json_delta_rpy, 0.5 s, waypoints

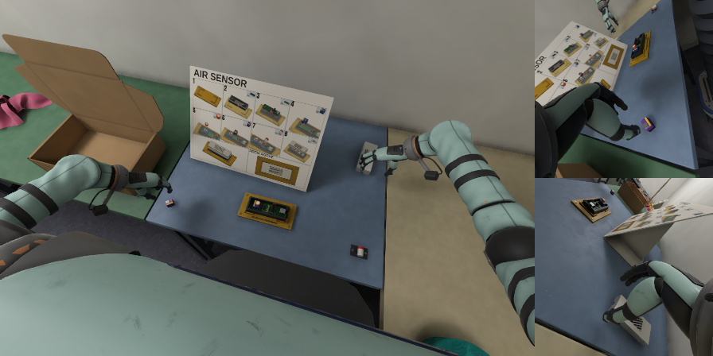R 520 -192 77, 0 0 -100, 12 99 0, 59, tips 13 4 105, 20 76 106, 5 76 105. L 267 402 74, 4 -4 -100, -65 76 -6, 21, tips 13 -16 104, 13 -62 105, 5 -37 62. Base. Head 16 59. Camera 60 20 682, 49 14 -86, 28 -96 0

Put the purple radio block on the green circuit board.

{"right": {"position": {"x": 0.0, "y": -0.1, "z": 0.0}, "thumb": {"thumb_x": 0.2, "thumb_y": -0.3, "thumb_z": 0.0}, "index": {"index_x": 0.0, "index_y": 0.2, "index_z": 0.0}, "middle": {"middle_x": 0.0, "middle_y": 0.2, "middle_z": 0.0}}, "left": {"position": {"x": 1.2, "y": -1.9, "z": -54.1}, "rotation": {"roll": 0.4, "pitch": 0.2, "yaw": 0.0}, "thumb": {"thumb_x": 0.1, "thumb_y": 0.2, "thumb_z": 0.0}, "index": {"index_x": 0.0, "index_y": 0.5, "index_z": 0.1}, "middle": {"middle_x": 0.0, "middle_y": -0.1, "middle_z": 0.0}}, "base": {"forward": -0.1, "left": 0.1, "turn_left": 0.0}, "head": {"pan": -0.1, "tilt": 0.0}}
